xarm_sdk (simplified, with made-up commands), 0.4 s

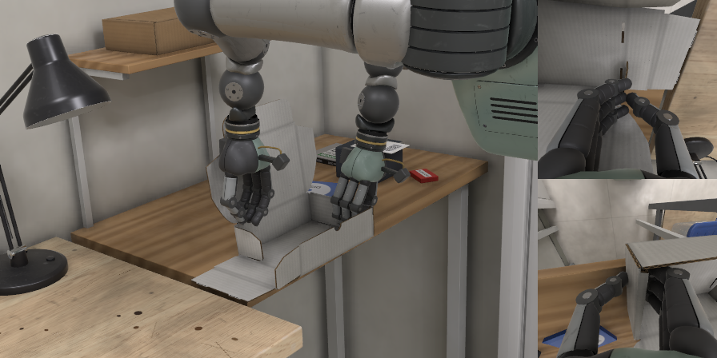R 518 -191 26, 12 19 -97, -2 98 18, 3, tips 0 -6 144, 23 16 146, 0 15 145, -23 14 146. L 598 33 95, 5 1 -100, 3 100 1, 0, tips 0 7 144, 23 -3 146, 0 -8 147, -23 -3 146. Base. Camera -353 1012 616, 64 -70 -32, -75 -66 -6
right.set_servo_cartesian([517.5, -191.4, 26.1, 169.3, 7.2, -179.9])
right.set_gripper_position(23)
right.move_thumb(0.0, -5.8, 143.7)
right.move_index(23.0, 15.9, 145.8)
right.move_middle(0.0, 15.4, 145.3)
right.move_ring(-23.0, 14.5, 145.8)
left.set_servo_cartesian([597.7, 32.9, 94.6, 179.3, 2.7, 178.2])
left.set_gripper_position(0)
left.move_thumb(0.0, 6.9, 144.4)
left.move_index(23.0, -3.4, 145.7)
left.move_middle(0.0, -7.7, 147.3)
left.move_ring(-23.0, -3.3, 145.5)
base.move(0.0, 0.0, 0.0)

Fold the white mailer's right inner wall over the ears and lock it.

right.set_servo_cartesian([517.7, -191.5, 25.9, 169.2, 7.2, -180.0])
right.set_gripper_position(0)
right.move_thumb(0.0, 16.4, 130.6)
right.move_index(23.0, 1.1, 139.9)
right.move_middle(0.0, 1.1, 139.7)
right.move_ring(-23.0, -0.8, 139.7)
left.set_servo_cartesian([596.3, 29.1, 85.8, 179.2, 6.6, 178.2])
left.move_thumb(0.0, 5.1, 143.5)
left.move_index(23.0, -3.6, 145.6)
left.move_middle(0.0, -3.7, 145.8)
left.move_ring(-23.0, -3.5, 145.5)
